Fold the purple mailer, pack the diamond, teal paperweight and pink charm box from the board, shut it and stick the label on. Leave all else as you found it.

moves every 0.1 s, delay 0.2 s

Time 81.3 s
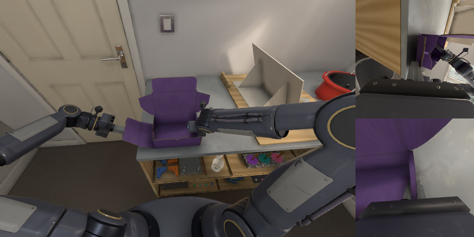C548 R526635354496587550600500508009e570535280 L447624341582556508556417505000e381569264 E496548

L508499500500500500500
hold
hold
L498504500500500500540
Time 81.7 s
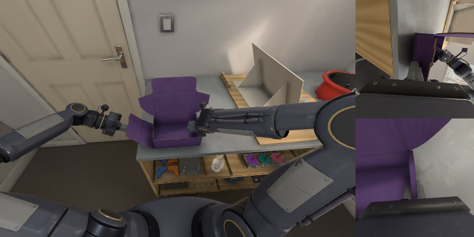C548 R526635353496587550600500508009e570535280 L454623341583556507556417505000e382567266 E496548

L495508499500500500540
L493511499500500500540e493509500
L494509499500500500539
L504500499500500498500
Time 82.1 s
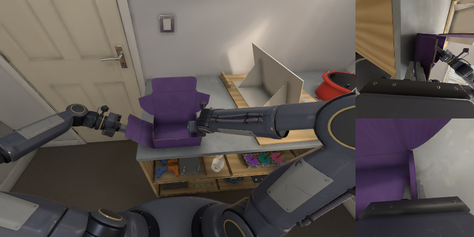C548 R526635353496587550600500508009e570535280 L452625341583556507556417505013e382568266 E496548

L515490500501500497500
L523485501501500497500
L526485501
L528486501
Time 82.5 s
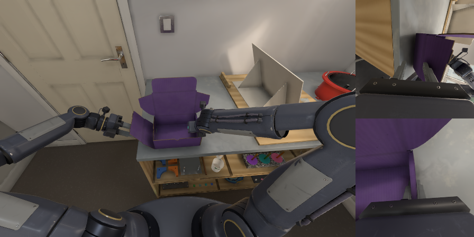C548 R526636353496587550600500508009e570535280 L455624341584553507553416504045e381570266 E496548

L529488501
L528492502500500501500
L527496502500500503500
L524501501499500508500
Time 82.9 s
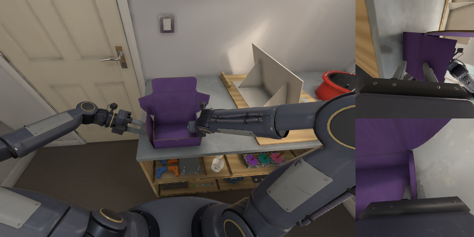C548 R526636353495587550600501508009e570535280 L466619342584553507553415505045e384567270 E496548

L518505500499500513500
L512507500499500517500
L509508500500500519500
L506508500501499519500
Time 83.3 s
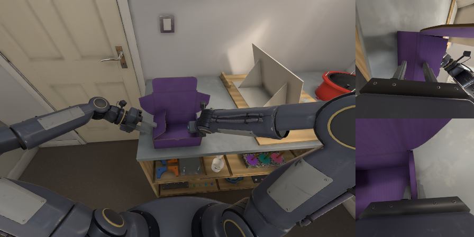C548 R526636353496587550600500508009e570535280 L474620343577564507563423506044e390561274 E496548

L504507500502498519500
L503505500502498520500
L502505500503498520500
L501505501504498519500
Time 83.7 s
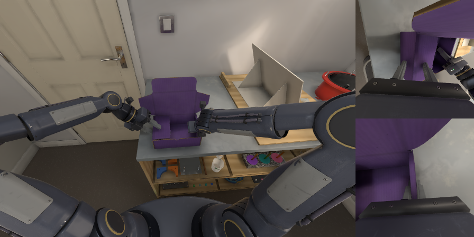C548 R526636354496587550600500508009e570535280 L477623343558581509581442506045e401552276 E496548

L500505501505498519500e519491504
L500505502505498519500e518493506
L500506502506498518500
L500506503506497518500
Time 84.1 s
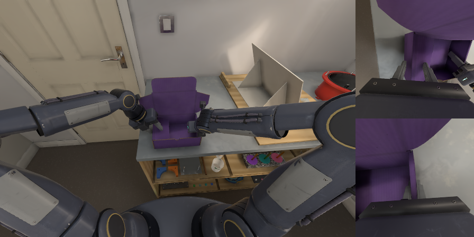C548 R526635354496587550600500508009e570535280 L477624344534593515594465506045e410545277 E496548

L499506503506497518500
L499506503507497518500
L499507504509498516500
L499509508513498511500
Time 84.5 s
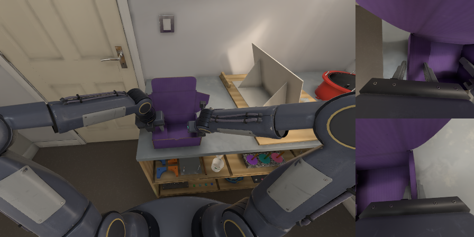C548 R526635354496587550600500508009e570535280 L477626345510597524599488507045e418543280 E496548

L497511511517499506500
L497511511518500502500
L498509509516500501500
L499506505510500501500
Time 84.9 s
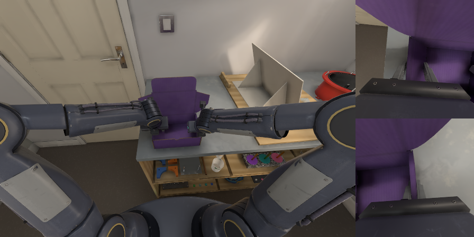C548 R525635353496587550600500508009e570535280 L477629348496592540600500509045e424541282 E496548

L500502502
hold
hold
L492501499500500500461
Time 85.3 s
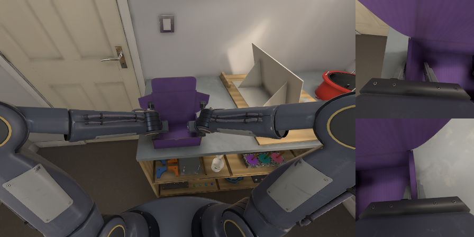C548 R525635354496587550600500508009e570535280 L477632351496585553600500509045e426540281 E496548

L486502499
L488503499
L495503499
hold
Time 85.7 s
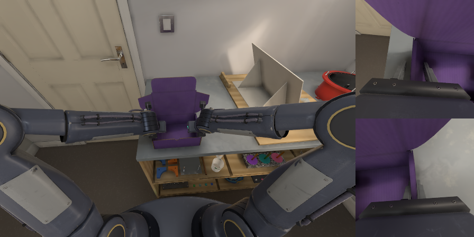C548 R525635354495587550600500508009e570535280 L474632351496585553600499508040e425540280 E496548

L495503499
L498505499
hold
L502506499
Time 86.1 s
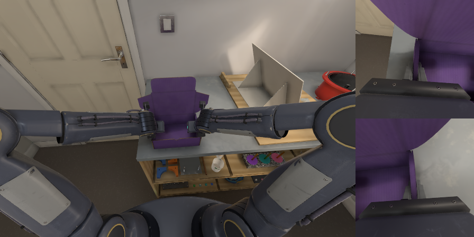C548 R525635354495586550600500508009e570535280 L473632351496585553600499509009e424540279 E496548

L502507499
L502510499
L502513499
L502516499499501500504
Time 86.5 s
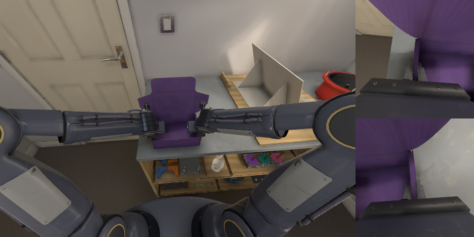C548 R525635354495586550600501508009e570535280 L473632351495585553600500509009e425540279 E496548

L502518499
L502518499
L502516499
hold
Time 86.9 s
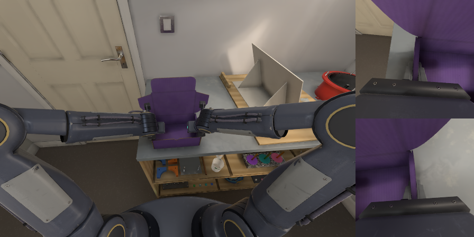C548 R525635354495586550600501508009e570535281 L473634351495585553600500509010e425540281 E496548

L502513500
L502509500
L502506500
L502505500
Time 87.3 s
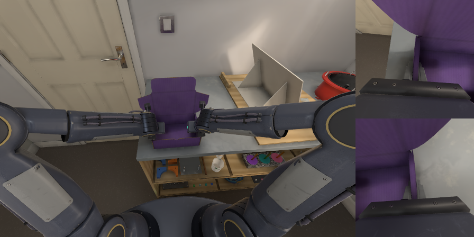C548 R525635354495586550600501508009e570535281 L473635351495585552600501509010e425540281 E496548

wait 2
R502500504504500500490 L502502500501500499490
R501497506 L503499500
R504495508 L506498502
R509495509 L511497504501501500500
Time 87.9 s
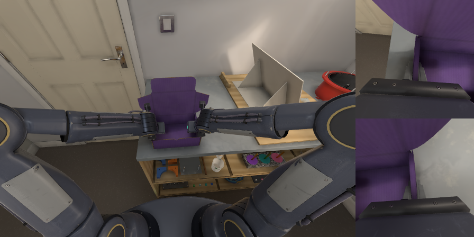C548 R525635354495586550600501509009e570535280 L473635351495585552600500509009e425540281 E496548

R517496510 L519498507
R525498513 L527499510
R532499517 L534500514499502500500
R536499519 L538500516e519513531
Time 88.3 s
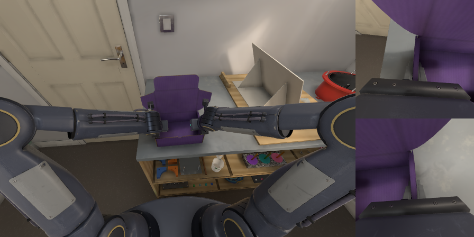C548 R528634357495585552600500510009e571535279 L476634353495584553599500510009e427541283 E496548

R538498521 L540500518
R538498521 L540500518
R536498519 L538500516
R531499516 L533500513
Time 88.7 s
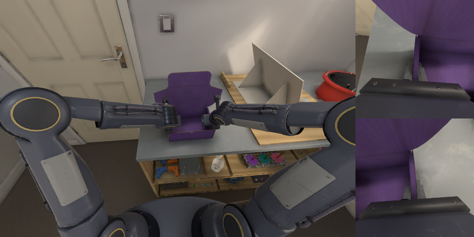C548 R544634365494585552600501510009e575536278 L492634361494585553600500510009e434545294 E496548

R522499512 L524501509
R514501508 L516502505
R506500504
hold
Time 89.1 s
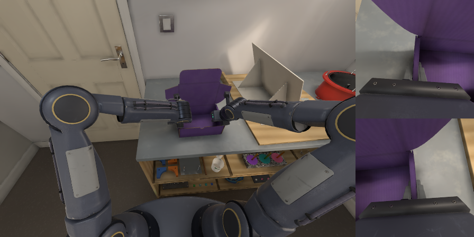C548 R554635370495585552600501510009e578538280 L502634366495585553600500510009e443549302 E496548

L503501498
hold
R500499501502501500515 L502501498500501499515
R500498501 L502500498
R500497502 L502498498
L502499498500501500500
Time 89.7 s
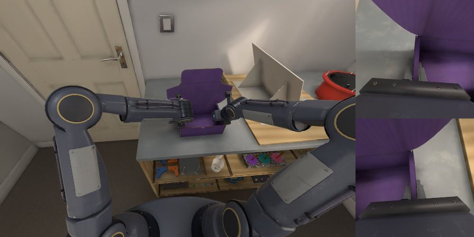C548 R556635371495586551600500509009e579538280 L504634367495585553600500509009e445550303 E496548

R500497499 L501497498
R500487495 L501488495
R501473490500501500500 L500475491
R503458485499501500500 L499461486
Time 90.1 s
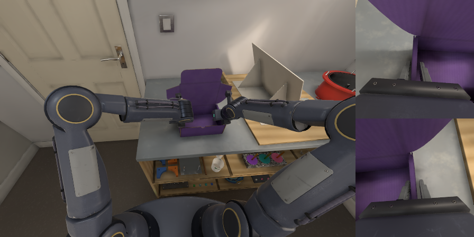C548 R556634371495585553600500509024e579538280 L504634367496585553600500508024e445550303 E496548

R506451482497500500500 L495455483499500500500e486487480
R515454480491500499500 L480461482496500500500
R523460478485500499500 L462472484494500500500
R529464477481500499500 L449480485492500499500
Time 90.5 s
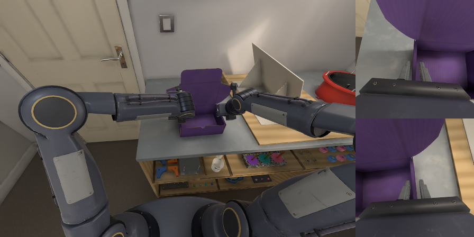C548 R558619366496586551600500508024e579535267 L504620362496585553600500508024e441545296 E496548

R530468478480499499500 L447485485492500499500
R527474482482500499500 L446487485492500499500
R521480485486500499500 L445487485491500500500
R511489491492500499500 L446487485491500500500
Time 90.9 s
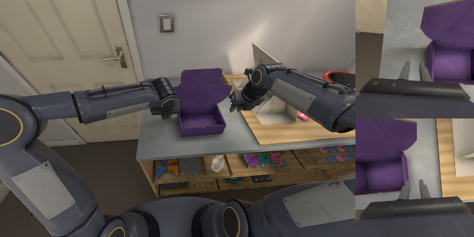C548 R568604357497595530600501508024e580535263 L486611356497590544600500508024e428541283 E496548

L446487485491499500500
L446487485491499499500
L446487485491500499500
L447487486492500500500
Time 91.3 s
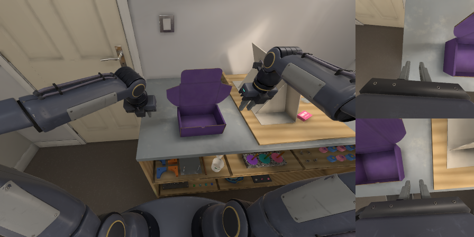C548 R574598354497598517600501508024e580535265 L467606351498594534600500508024e419538268 E496548

L451488486492500500500
L460490489494500500500
L471492492495500500500
L485496495
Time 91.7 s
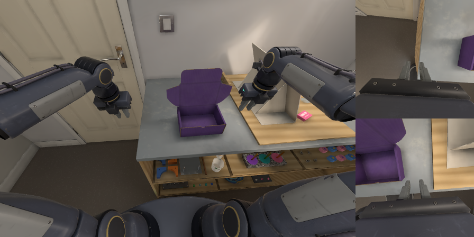C548 R574599354497598517600501508024e580535266 L445601345499597523600500508024e418537258 E496548

hold
hold
hold
R500498499 L500498499
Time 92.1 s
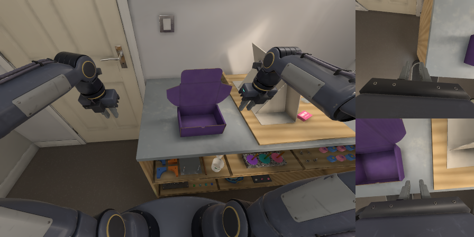C548 R574599354498598517600501508024e580535266 L435598342499599517600499508024e418536256 E496548

R500493499e500494500 L500494499e497495501
R500487499e500487501 L500487499e497488501
R500480499e500480501 L500481499e499481501
R500476499e500479501 L500476499e500479500
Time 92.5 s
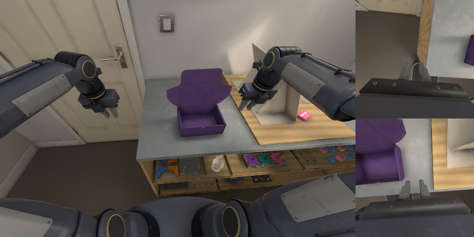C548 R574598354498598517600501508024e580535265 L435598342499599517600500508024e417536256 E496548

R500472499e500478500 L500472499e500478500
R500475499e500478500 L500474499e500478500
R500475499e500478500 L500475499e500478501
R500479499e500478501 L500479499e500478501
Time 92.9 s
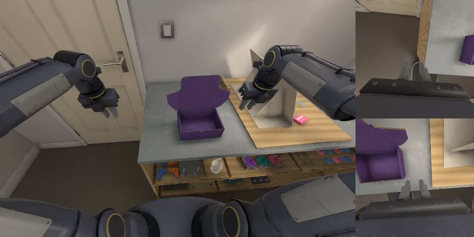C548 R574598354498598517600501508024e580534265 L435597342499599517600500508024e417536256 E496548

R500479499e500479501 L500480499e500479501
R500478499e500478501 L500478499e500478501
R500478499e500479500 L500478499e500479500
R500478499e500479500 L500478499e500479500
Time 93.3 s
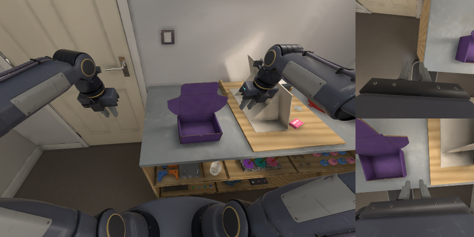C548 R574597354498598517600501508024e580535265 L435597342499599517600500508024e417537256 E496548

R500479498e500479500 L500479499e500479500
R500479498e500479500 L500479499e499479500
R500478499e500479501 L500478499e499479500
R500478499e500478501 L500478499e500478500
